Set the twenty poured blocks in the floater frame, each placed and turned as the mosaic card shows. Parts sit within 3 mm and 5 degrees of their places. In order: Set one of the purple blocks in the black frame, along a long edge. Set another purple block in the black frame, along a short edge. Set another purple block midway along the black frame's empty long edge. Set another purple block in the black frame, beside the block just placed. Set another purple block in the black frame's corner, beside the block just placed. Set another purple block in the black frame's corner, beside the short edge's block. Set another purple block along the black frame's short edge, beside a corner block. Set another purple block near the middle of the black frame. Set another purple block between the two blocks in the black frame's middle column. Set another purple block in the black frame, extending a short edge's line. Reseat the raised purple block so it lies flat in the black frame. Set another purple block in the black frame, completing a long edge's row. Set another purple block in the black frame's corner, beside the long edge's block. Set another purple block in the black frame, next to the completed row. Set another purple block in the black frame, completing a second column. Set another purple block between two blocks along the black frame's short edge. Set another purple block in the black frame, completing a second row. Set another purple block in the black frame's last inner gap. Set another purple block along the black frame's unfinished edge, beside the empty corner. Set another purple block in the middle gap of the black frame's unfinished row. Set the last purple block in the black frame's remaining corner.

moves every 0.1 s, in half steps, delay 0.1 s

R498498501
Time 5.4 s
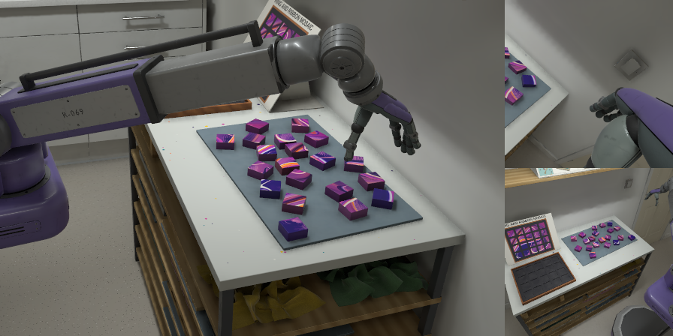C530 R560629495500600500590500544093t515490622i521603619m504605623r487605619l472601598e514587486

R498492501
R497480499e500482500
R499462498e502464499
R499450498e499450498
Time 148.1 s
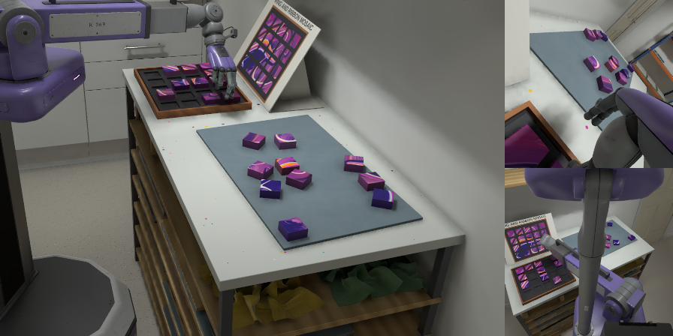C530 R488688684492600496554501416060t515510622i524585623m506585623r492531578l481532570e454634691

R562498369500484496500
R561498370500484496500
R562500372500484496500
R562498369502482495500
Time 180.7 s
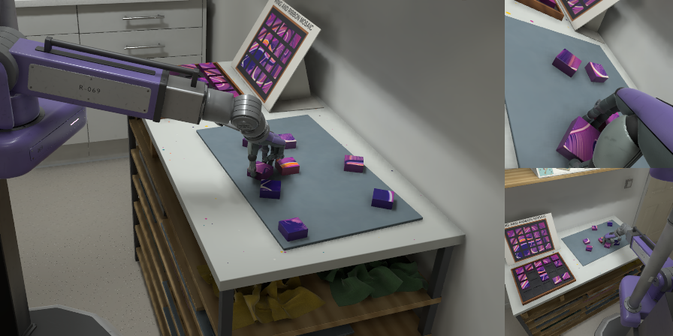C530 R514699595500600500554500584051t515511622i524577623m506577622r492531578l482532570e477644568

Ri500493500
Ri500492500
Rt500502500i500496500
Rt501512499i499494499m500496500r500500498l500500499
Rt502521496i498490498m500492498r500499496l501499496
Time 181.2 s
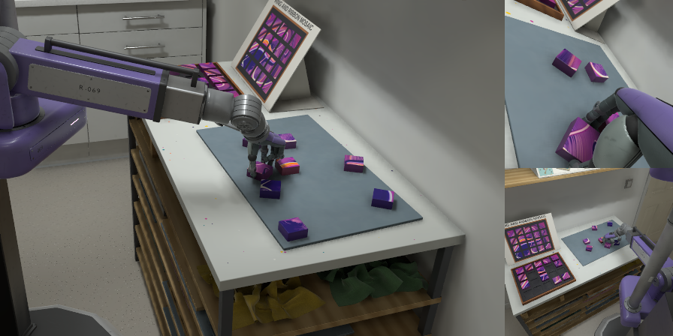C530 R514699595500600500554500584049t515511622i524573624m506577622r492531578l482532570e477644568

Rt502526494i498487497m499489497
Rt502523495i498485497r500499496l502499496
Rt502524495i498482497m500489498r500499496l502500496
R499494498r500499496l501500496
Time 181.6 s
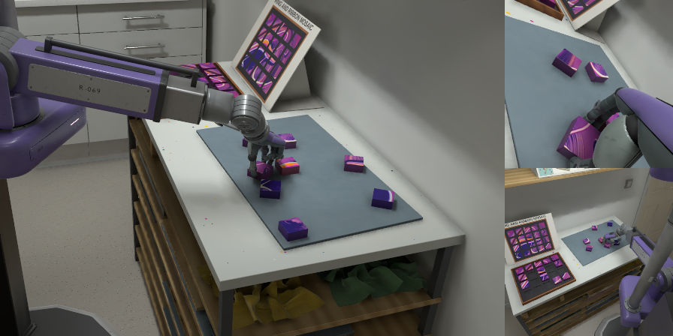C530 R514699595500600500554500584045t515515622i524574623m506574622r492530574l483531565e477644568

R499484498t502524494r500499496l501499496
R499466498t502525494r500499496l500499496
R497446499m499490497r500499496l500500496
R497442499t503525494r500499496
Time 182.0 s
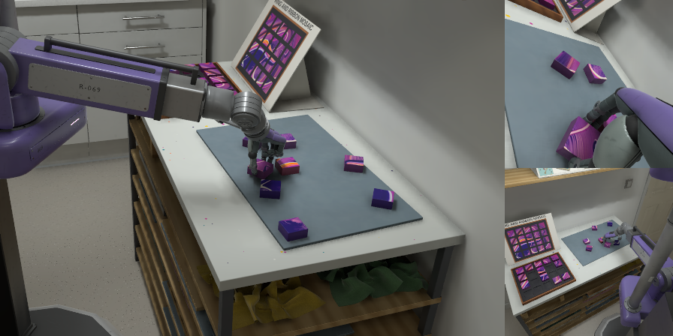C530 R514695595500600500554500584045t514514622i524573623m507574623r492529570l484530560e477639568

R496464497r500499496
R498486497
Rr500500497l500500499
hold
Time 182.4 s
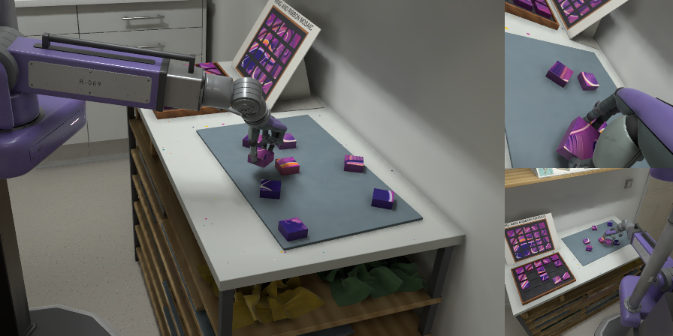C530 R513689595500600500554500584045t515514622i524573623m506574623r492528566l483531557e477635568

R498498501
R493492513500502500500
R487486530500504500500
R475484562500510500500r500501498
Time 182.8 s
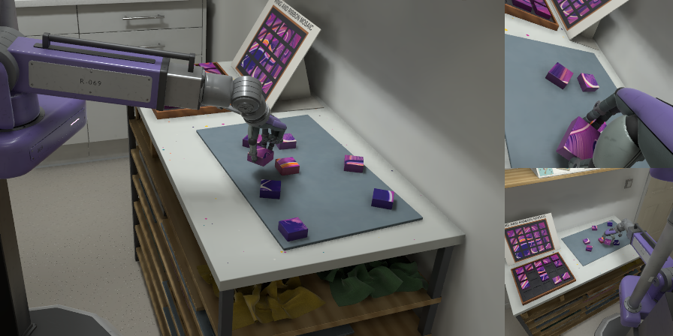C530 R512687598500600500555500584045t515514622i524573623m506574623r492528565l483531556e475634571

R465486593500514500500
R458490613500518500500
R455492621502518499500
R454494626502520499500
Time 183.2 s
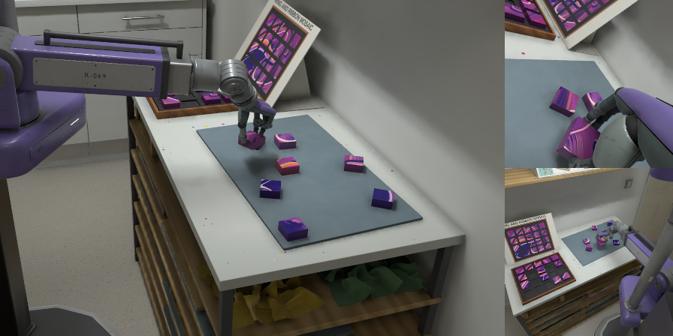C530 R505686619500600500564500577045t515514622i524573623m506574623r492529564l483531556e466633589

R454496626502520499500
R453498629502520499500
R453498629502520499500
R454498626502520499500
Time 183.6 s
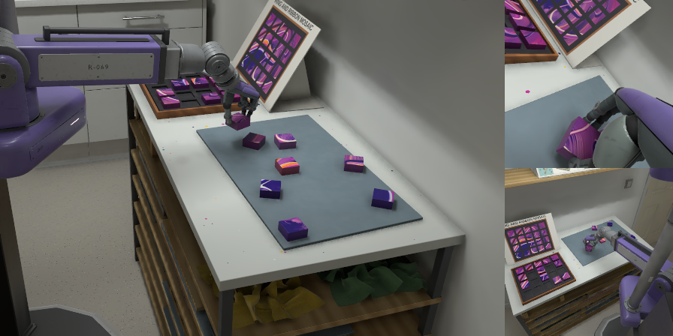C530 R495685646500600500574500567045t515514622i524573623m506574623r492529564l483531556e455633612

R455498628502520499500
R455498628501520502500
R455498628501520502500
R453498629502520499500
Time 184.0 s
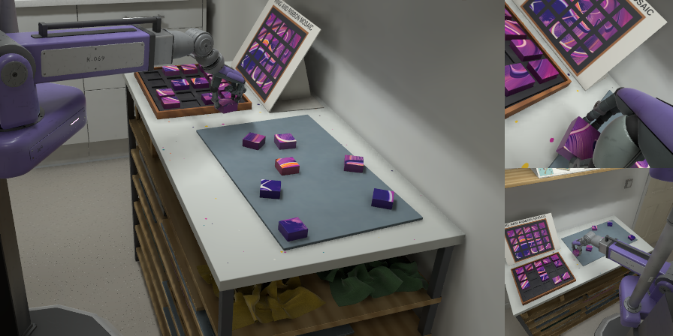C530 R486686672500600499583501555045t515514622i524573623m506574623r492529564l483531556e447633636

R452498627502518499500
R454498626503518501500
R457502620503520501500
R461506611502518499500
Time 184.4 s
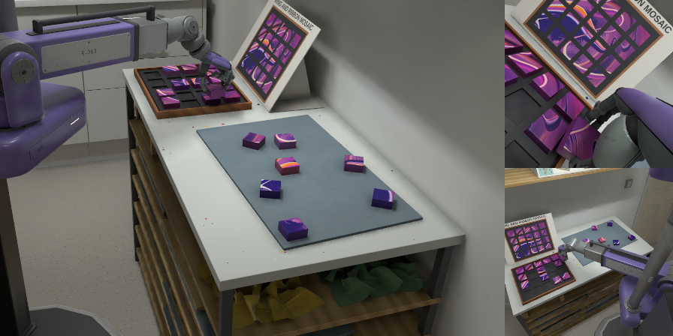C530 R477686697500600500590500544045t515514622i524573623m506574623r492529564l483531556e439633661

R464510600502516499500
R473512579500512500500
R477516558501508502500
R486516537501504502500
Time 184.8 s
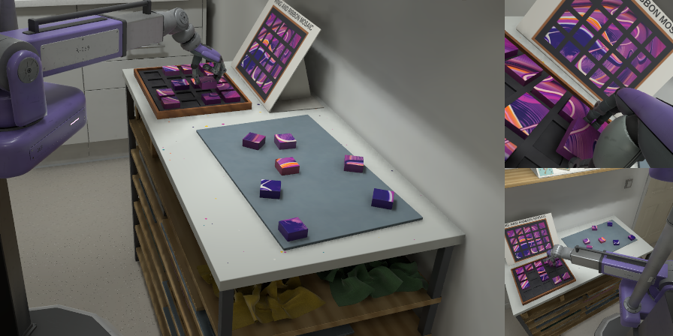C530 R471689715500600500594500535045t515514622i524573623m506574623r492529564l483531556e433636680

R492514518
R498508505502502499500
hold
R499498498
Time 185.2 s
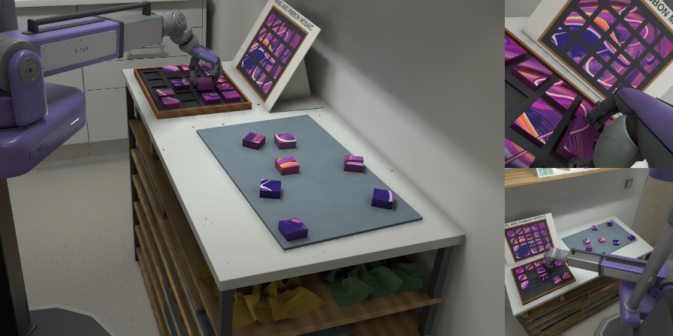C530 R470691718500600500594500534045t515514622i524573623m506574623r492529564l483531556e433638682

hold
hold
R501508497
R501518497
R501522497
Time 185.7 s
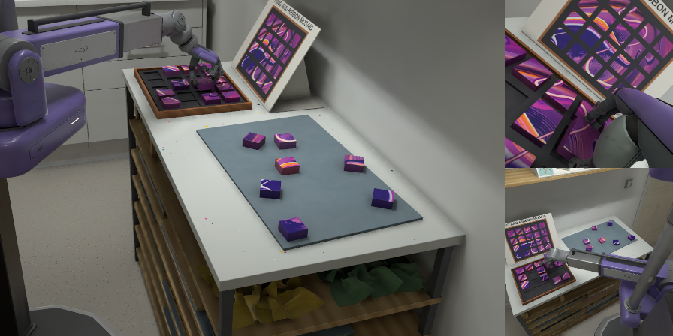C530 R470692718500600500594500534045t515514622i524573623m506574623r492529564l483531556e433639682

R499520498
R499516498
R500512500
R502506499
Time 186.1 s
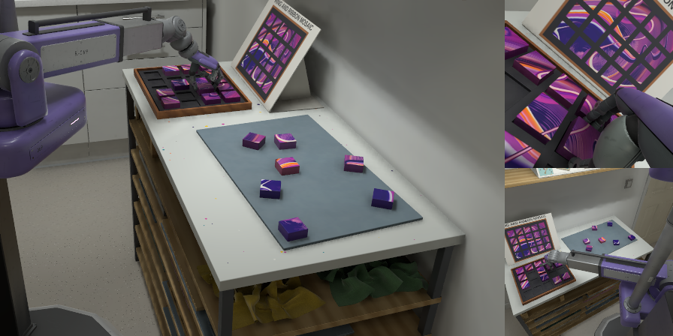C530 R470696718500600500594500534045t515514622i524573623m506574623r492529564l483531556e433643682

Rt501525494
hold
hold
hold
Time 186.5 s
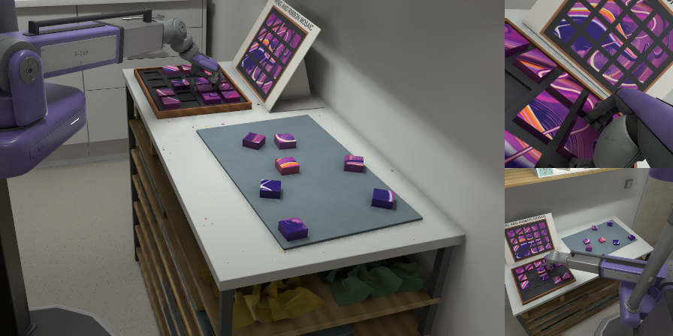C530 R470697718500600500594500534045t514514622i524573623m506574623r492529564l483531556e433643682

hold
hold
R501498497
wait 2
R499502498t501513498i499492499m500495499
R499504498t499500500i500499500m500501500r500500499
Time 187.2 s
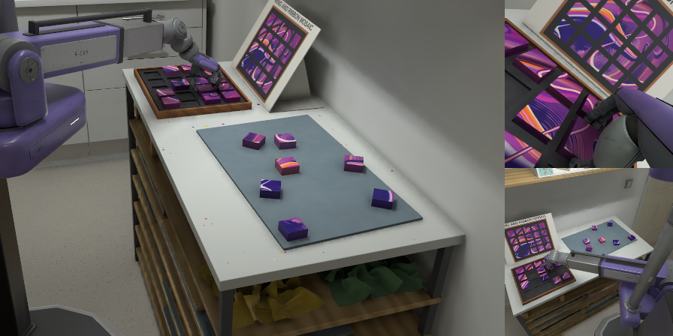C530 R470697718500600500594500534045t514514622i524573623m506574623r492529564l483531556e433643682

R499504498t500499500i500501500r500500501
Rr499500500
Rt500499500i500501500m500501500r500500499
R498498497m500502500r500500499
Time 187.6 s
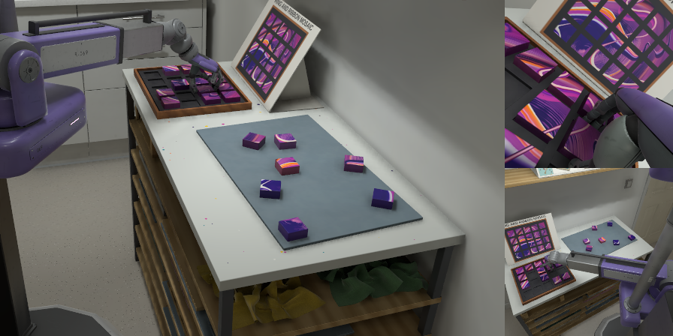C530 R470698718500600500594499534048t514512622i524575623m506575623r492529565l483531556e433644682

R498494497t500495499i500505499m500506500r500500501
R499486498t501496499i500508499m500508500r499501505l500500502
R501476497t501499499i500508499m500508500r499501506l499500507
R501470497t501503500i500503500m500508500l499501511
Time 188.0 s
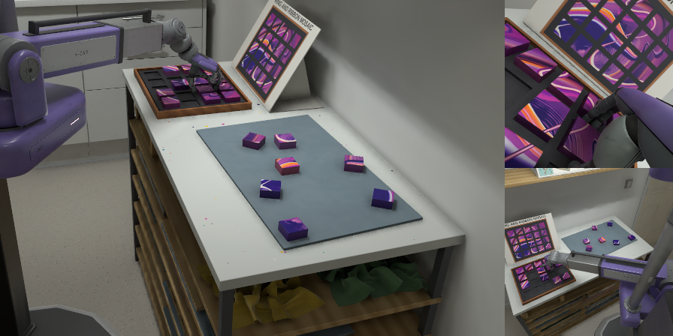C530 R470696718500600500594499534057t514508622i524581623m506580622r492529567l483531558e432642682

R502478499t501504500r500502508l500501507
R500490500m500501500r500502507
Rt500502500i500499500m500497500r500501504l500501502
Rr500500503l500501505
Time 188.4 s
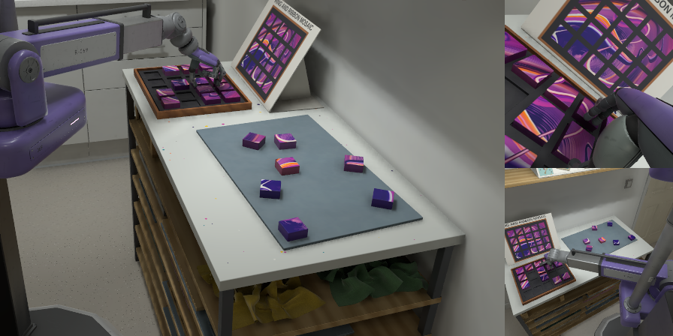C530 R470693718500600500594500534057t515512622i524583623m506586622r492531576l482532566e433640682

hold
R506492490t500497500i500503500m500502500r500500501
R518480479500502500500
R538474458500506500500
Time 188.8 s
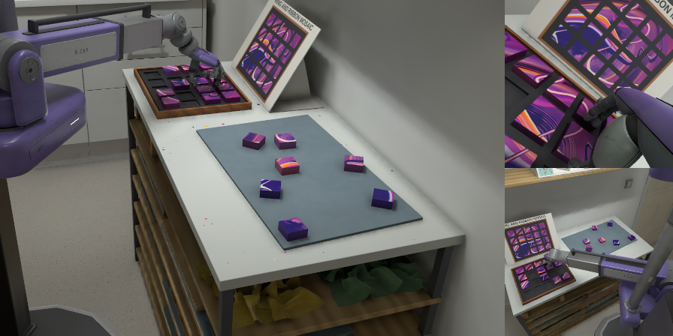C530 R470692717500600500594500534057t515512622i524584623m506584623r492531578l482532570e434638681

R563474435500508500500t500499500
R578480418500510500500
R588486407500512500500
R590494407500512500500
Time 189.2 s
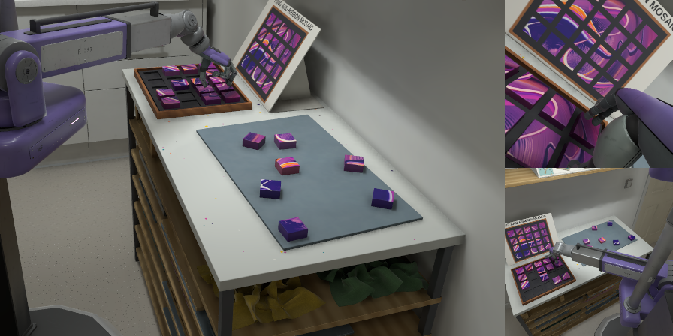C530 R483688704500600501596500528060t515510622i524585623m506585623r492531578l482532570e445635669

R592496406499512498500
R591498404499512498500
R592498403499512498500
R589498405500512500500
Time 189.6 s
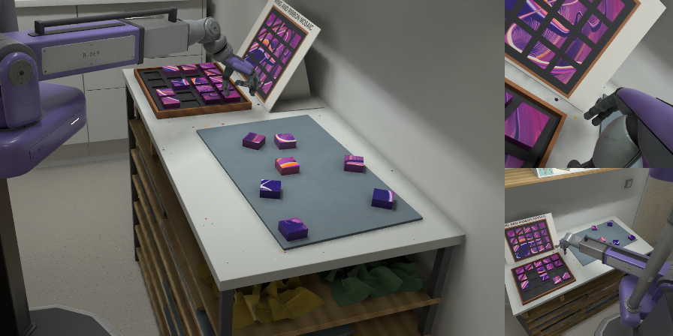C530 R502687685500600501598500520060t515510622i524585623m506585623r492531578l482532570e460635655

R591498404500514500500
R591498404499514498500
R592498406499512498500
R592498406499512498500
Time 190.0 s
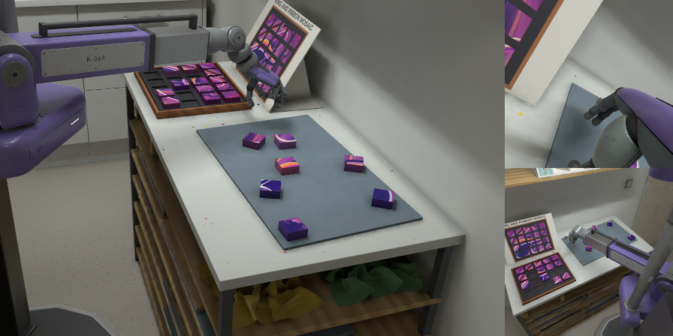C530 R521687666500600501599500511060t515510622i524585623m506585623r492531578l482532570e476635641

R590498407499512498500
R591498404499512498500
R591498404499512498500
R591498404499512498500
